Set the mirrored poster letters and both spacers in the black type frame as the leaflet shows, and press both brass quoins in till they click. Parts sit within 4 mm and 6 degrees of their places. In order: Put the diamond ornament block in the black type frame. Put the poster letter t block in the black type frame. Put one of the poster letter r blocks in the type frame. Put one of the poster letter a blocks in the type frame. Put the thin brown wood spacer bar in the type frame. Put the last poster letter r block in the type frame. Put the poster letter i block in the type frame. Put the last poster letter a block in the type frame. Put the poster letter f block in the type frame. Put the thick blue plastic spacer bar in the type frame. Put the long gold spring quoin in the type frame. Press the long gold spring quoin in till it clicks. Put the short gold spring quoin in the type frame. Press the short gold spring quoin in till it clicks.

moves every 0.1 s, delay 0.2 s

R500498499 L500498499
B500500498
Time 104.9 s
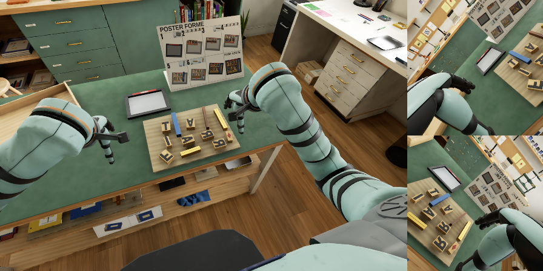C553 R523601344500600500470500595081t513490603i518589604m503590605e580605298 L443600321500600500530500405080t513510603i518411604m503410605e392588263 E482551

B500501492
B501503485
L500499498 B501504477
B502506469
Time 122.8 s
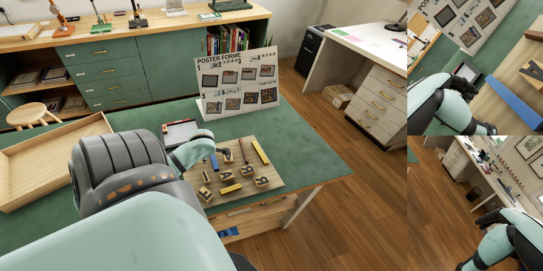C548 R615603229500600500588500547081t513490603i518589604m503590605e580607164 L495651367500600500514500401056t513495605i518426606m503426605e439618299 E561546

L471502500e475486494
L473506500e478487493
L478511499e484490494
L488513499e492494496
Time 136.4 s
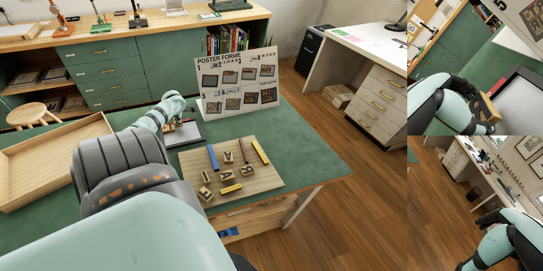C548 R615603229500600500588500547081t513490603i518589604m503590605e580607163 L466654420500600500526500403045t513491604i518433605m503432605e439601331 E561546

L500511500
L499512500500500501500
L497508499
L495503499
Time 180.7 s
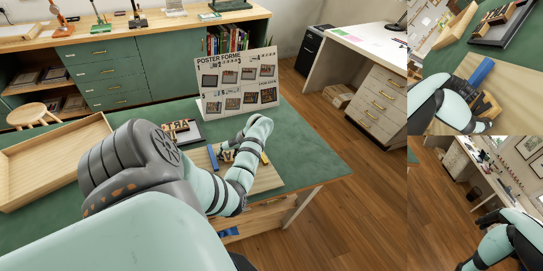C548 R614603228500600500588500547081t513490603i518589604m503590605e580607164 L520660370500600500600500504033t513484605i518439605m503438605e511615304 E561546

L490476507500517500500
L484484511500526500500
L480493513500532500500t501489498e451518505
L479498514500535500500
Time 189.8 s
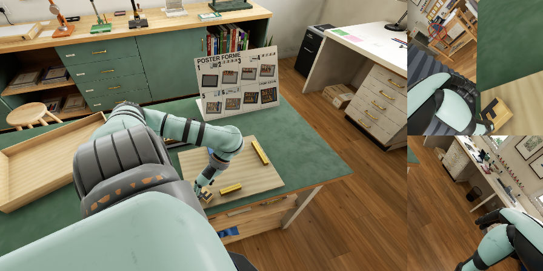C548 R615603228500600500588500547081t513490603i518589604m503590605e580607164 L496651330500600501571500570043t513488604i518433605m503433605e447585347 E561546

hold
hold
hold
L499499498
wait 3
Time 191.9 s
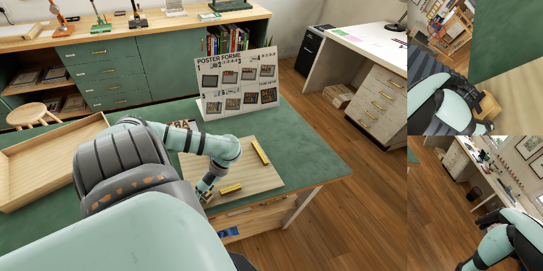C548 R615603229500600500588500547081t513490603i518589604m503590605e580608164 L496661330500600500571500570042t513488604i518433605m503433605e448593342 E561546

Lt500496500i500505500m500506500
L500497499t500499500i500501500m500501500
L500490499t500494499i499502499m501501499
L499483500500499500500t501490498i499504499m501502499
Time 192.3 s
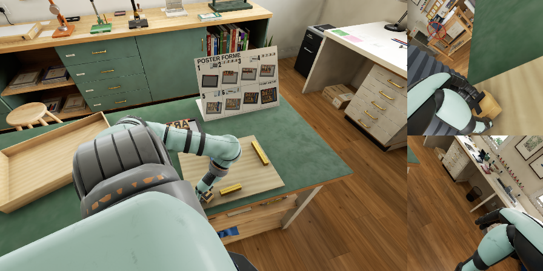C548 R615603229500600500588500547081t513490603i518589604m503590605e580608164 L496661330500600500571500570033t513485605i518439606m503439606e448593342 E561546

L498477507500492500500t501489498i500506499m500503499
L497475514500485500500t501489498i500507499m500505499
L494484524500476500500i500508499e485484502
L493494532500468500500t500489498e483491496
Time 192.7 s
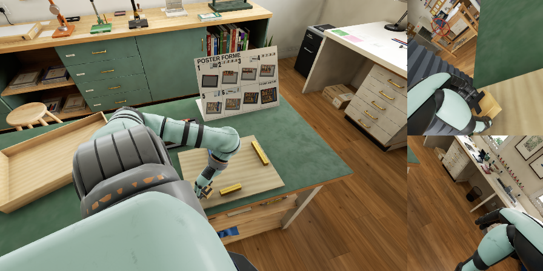C548 R615603229500600500588500547081t513490603i518589604m503590605e580608164 L496653332500600500565500576032t513483604i518438605m503438606e446588345 E561546

L493498535500465500500e485494495
L492499536500465500500
L492499535500465500500
L493498535501465500500
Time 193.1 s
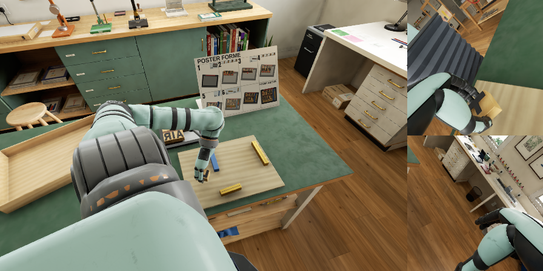C548 R615603228500600500588500547081t513490603i518589604m503590605e580607164 L493651346500600500522501598031t513483604i518439605m503439606e440582345 E561546

L493499535501465500500
L493499535501465500500
L492498535501465500500
L493498534501465500500
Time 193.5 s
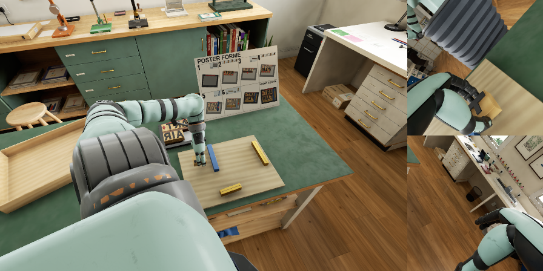C548 R615603229500600500588500547081t513490603i518589604m503590605e580607164 L490651363500600499468501595031t513483604i518439605m503439606e435581343 E561546

L493499535501465500500
L493499535501465500500
L493498534501465500500
L493498534501465501500
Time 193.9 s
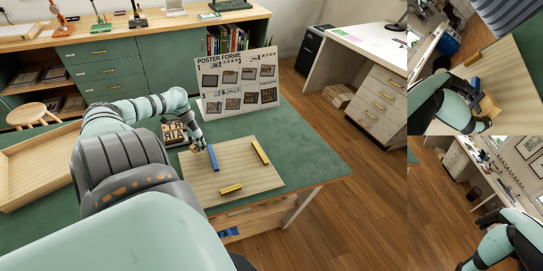C548 R615603228500600500588500547081t513490603i518589604m503590605e580607164 L488651379500600499424501565031t513483604i518439605m503439606e434581341 E561546

L493499534501465501500
L493499534501464500500
L494499533501466500500
L494500530501469500500
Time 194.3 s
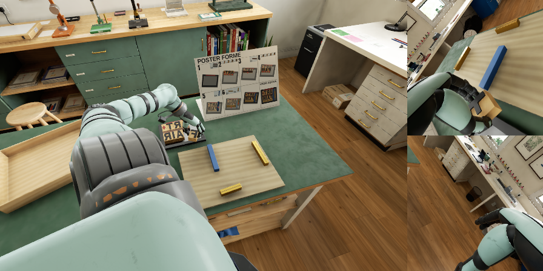C548 R615602228500600500588500547081t513490603i518589604m503590605e580607164 L485651395500600499401500516031t513483604i518439605m504439606e433581341 E561546

L496505521501478500500
L498509511501488501500
L500506503501495501500
hold
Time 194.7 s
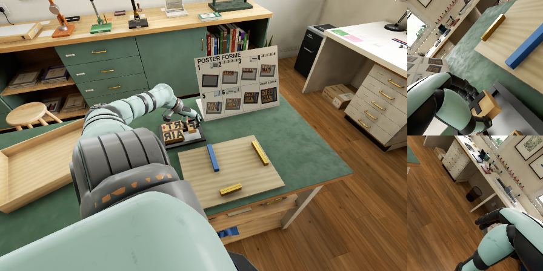C548 R615602228500600500588500547081t513490603i518589604m503590605e580607164 L482652407501600499403500476031t513483604i518439605m504439606e434582341 E561546

L500499498501500500500
hold
L500499499
L500503499501500499500t502489498
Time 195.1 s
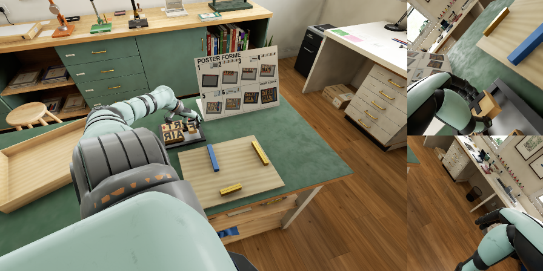C548 R615603228500600500588500547081t513490603i518589604m503590605e580607163 L482654407500600500404500474031t513483604i518439605m504439606e435583341 E561546

L499507498502500498500
L499510498502500498500
L500512499
L500510500
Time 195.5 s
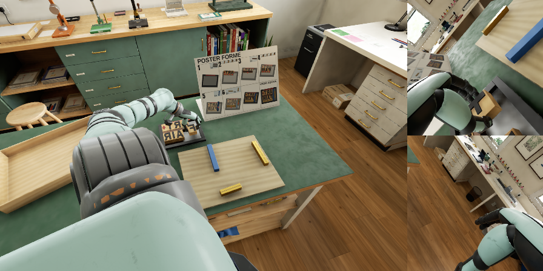C548 R615603228500600500588500547081t513490603i518589604m503590605e580607163 L482657407502600501404502474031t513483604i518439605m504439606e435585340 E561546

L498506500
L498502501
L499501500
hold
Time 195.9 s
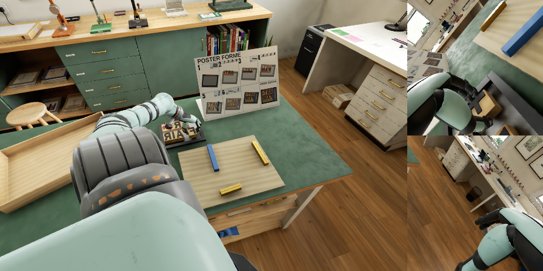C548 R615603228500600500588500547081t513490603i518589604m503590605e580607163 L482661408502600502404503474031t514483604i518439605m504439606e438589340 E561546

hold
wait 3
L500497499
hold
Lt500489498
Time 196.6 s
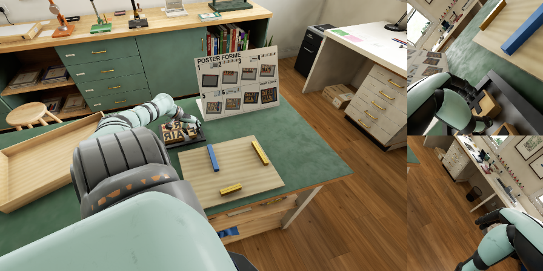C548 R615603228500600500588500547081t513490603i518589604m503590605e580607163 L482662408502600502404503474031t514483604i518439605m504439606e439589340 E561546

hold
hold
L500499499t500494499i500503499m500502499
Lt501500500i500500501m500501500
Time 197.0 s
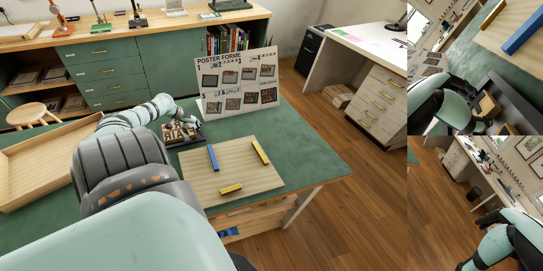C548 R615603228500600500588500547081t513490603i518589604m503590605e580607164 L482662408502600502404503474031t513483604i518439605m504439606e439589340 E561546

Lt500501500i500499500m500499500
Lt500502500i500499500m500498500
Lt500502500i500498500m500497500
L500498499500501501500t500503500i500497500m500497500
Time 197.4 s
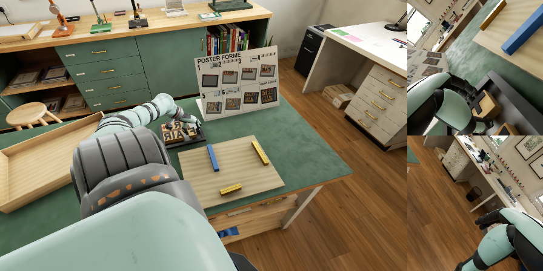C548 R615603228500600500588500547081t513490603i518589604m503590605e580607163 L482662408502600502404503474034t514485605i518438606m503438606e439589340 E561546

L501497499498501507500i500496500m500496500
L503496500495500514500m500498500
L504496500494499521500t499501500
L504495500493499524500t499500500
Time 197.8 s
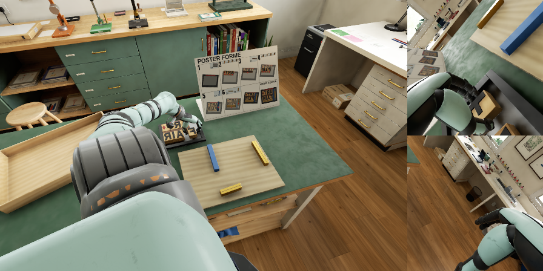C548 R615602228500600500588500547081t513490603i518589604m503590605e580607164 L482662408495600499403495475041t513488605i518434606m503434606e440588341 E561546

L499495499494500519500
L494497499497500513500
L489498497498500507500m500498500
L487499495499500503500
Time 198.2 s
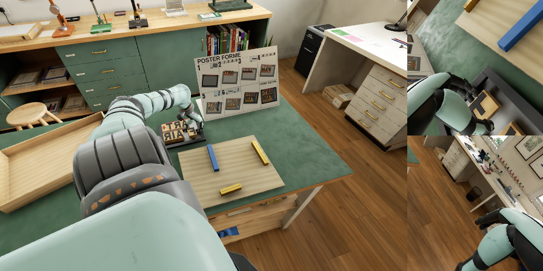C548 R615603229500600500588500547081t513490603i518589604m503590605e580607164 L482660408466594491410465476042t513488605i518433606m504434605e446582349 E561546

L490499497
L493498497
L498495498m500501500
L501491499500500498500
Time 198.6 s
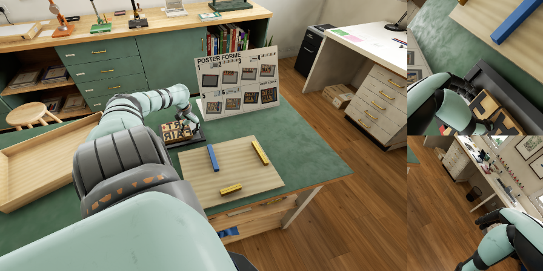C548 R615602228500600500588500547081t513490603i518589604m503590605e580607163 L477661407462592490412460476042t513488605i518433606m504433605e446580348 E561546

L501485499502500491500
L499482498504500485500i500501500
L497487498503500489500
L498494499
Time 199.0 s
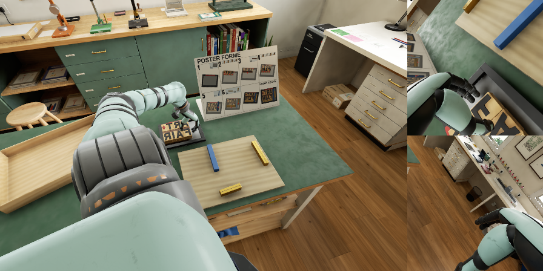C548 R615603228500600500588500547081t513490603i518589604m503590605e580607163 L477656407470595492408469475042t513488605i518433606m504434605e441578347 E561546

hold
hold
hold
hold
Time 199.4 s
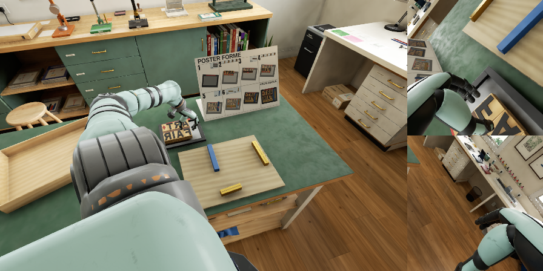C548 R615602228500600500588500547081t513490603i518589604m503590605e580607164 L477654407476597493406475475041t513488605i518434606m504434605e438577346 E561546

L503490493501500499500t500495500i500506500m500505500e493490500
L509484485501500497500e485483497
L519488472501501495500t500495500i500506500m500505500e483486495
L528495461502502493500t500499500i500502500m500501500
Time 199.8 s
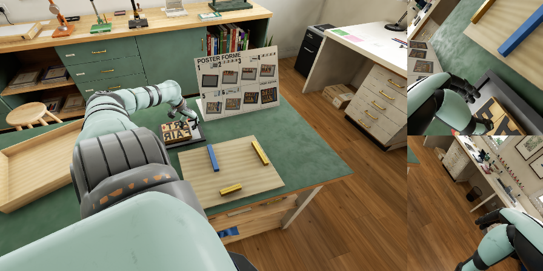C548 R615603228500600500588500547081t513490603i518589604m503590605e580608163 L479652405477597494406476475036t513486605i518437606m504436605e436576345 E561546

L532498456502503491500t500495499i500504499m500502499
L533498455502503491500t500498500i500501500m500502500
L533498455502502491500t500498500i500502500m500501500
L531498457501502491500t500495499i500503499m500502500
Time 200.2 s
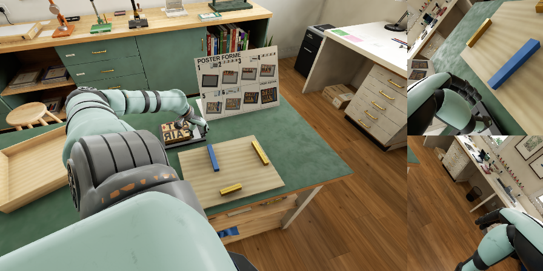C548 R615602228500600500588500547081t513490603i518589604m503590605e580607164 L491651389487599498404487477028t513481604i518442605m504440605e429570342 E561546

L526498465500502493500t500499500i500499500m500501500
L519498474500501495500t500501500
L510498485m500499500
L503498494500501498500
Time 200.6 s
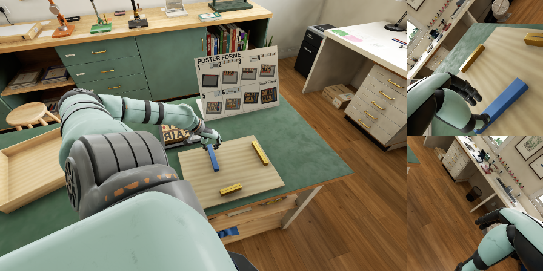C548 R615603229500600500588500547081t513490603i518589604m503590605e580607164 L504651373498600500402498479024t513479604i518443605m504441605e426570340 E561546

hold
hold
hold
hold
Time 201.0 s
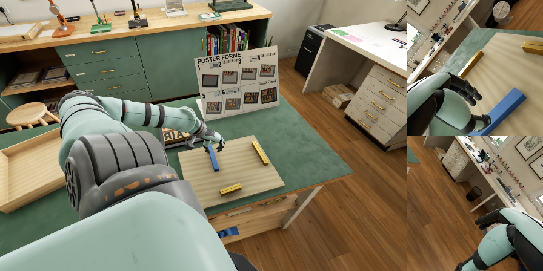C548 R615603229500600500588500547081t513490603i518589604m503590605e580607164 L505651370500600500402500480027t513480604i518441606m504441605e425571340 E561546

L500506499
L499514500500499500500
L499517500
L499517499
L500513499
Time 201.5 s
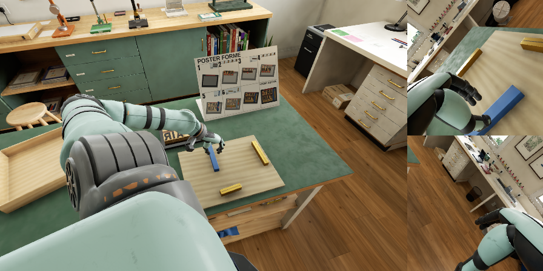C548 R615603229500600500588500547081t513490603i518589604m503590605e580608164 L505654371500600500402500479027t513480604i518441606m504440605e426574339 E561546

L500507499
L500502499
hold
hold
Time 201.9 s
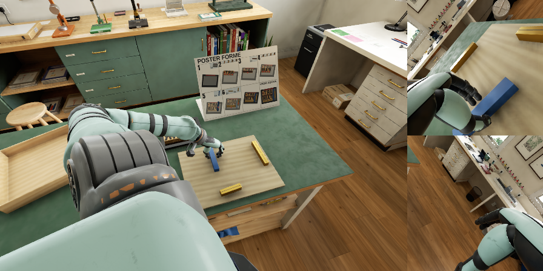C548 R615603228500600500588500547081t513490603i518589604m503590605e580608164 L505660371500600500402500479027t513480604i518441606m504440605e427579338 E561546

L499499499t500498500i500504500m500503500
Lt500496500i500506500m500505500
Lt500496500i500506500m500505500
Lt500496500i500506500m500505500
Lt500501500i500506500m500505500
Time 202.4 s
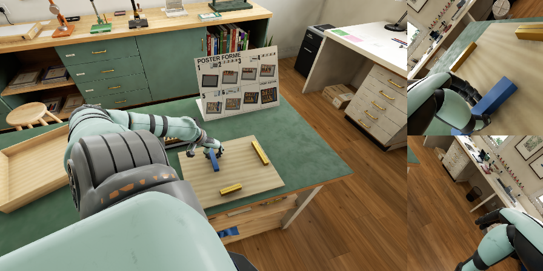C548 R615603229500600500588500547081t513490603i518589604m503590605e580608164 L505661371500600500402500479022t513479604i518444606m504443605e427579338 E561546

Li500501499m500505500
Lt500497500i499503499m500500499
L500497499t501491498i499505498m500500499
L500491499t501487497i499507498m500501499
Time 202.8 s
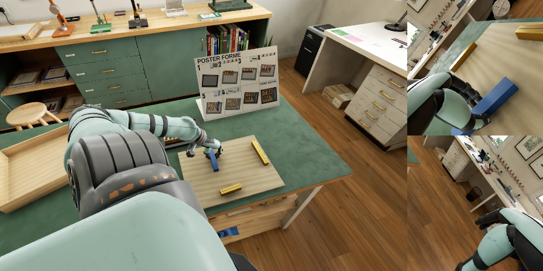C548 R615603229500600500588500547081t513490603i518589604m503590605e580607164 L505661371500600500402500479018t513479605i518449606m504448606e427579338 E561546

L499484500t501488497i500508498
L497477504m500503499
L495474510i500509497
L489482525499499500500
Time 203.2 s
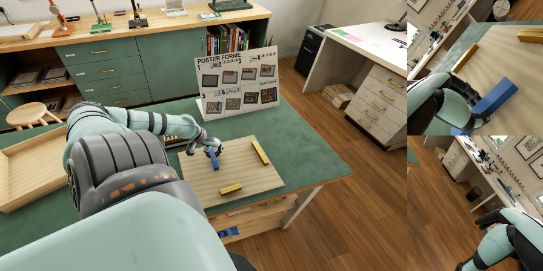C548 R615603228500600500588500547081t513490603i518589604m503590605e580608164 L505658371500600500402500479016t513477604i518449606m504447605e427577338 E561546

L482492539498498500500i499508497
L480497545497498499500
L480498546497498499500
L479498546498498500500
